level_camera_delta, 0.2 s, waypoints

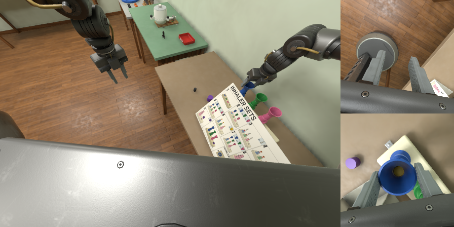R 454 500 456, 2 98 22, 100 0 -9, 56. L -222 368 378, 0 100 0, 77 0 64, 40. Camera 1538, 0 88 47, 100 0 0

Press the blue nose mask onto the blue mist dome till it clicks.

R501493500499500499490 L501499501500500500500
